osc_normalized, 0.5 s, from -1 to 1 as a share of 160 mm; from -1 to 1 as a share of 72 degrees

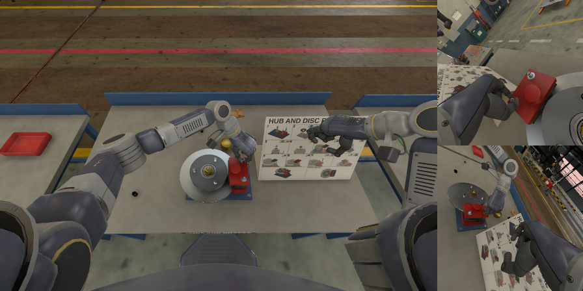R 382 -309 313, 0 0 -100, 70 71 0, 16, tips 17 25 107, 17 69 108, 6 43 74, -10 40 66, -21 39 60. L 436 -96 140, 0 -1 -100, 44 90 -1, 0, tips 23 -38 123, 15 -62 125, 7 -45 63, -10 -43 56, -22 -42 51. Base. Head 0 57. Camera 103 -1 756, 54 0 -84, 0 -100 0

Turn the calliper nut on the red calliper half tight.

[0.002, -0.001, -0.001, 0.000, 0.000, 0.000, 0.66, 0.000, 0.000, 0.000, 0.000, 0.000, 0.000, 0.000, 0.000, 0.000, 0.000, 0.000, 0.000, 0.000, 0.000, 0.000, -0.025, -0.004, 0.000, 0.006, 0.001, -0.009, 1.00, 0.058, 0.253, 0.151, -0.063, -0.320, 0.219, 0.000, 0.000, 0.000, 0.000, 0.000, 0.000, 0.000, 0.000, 0.000, 0.000, 0.000, 0.000, 0.000, 0.000]
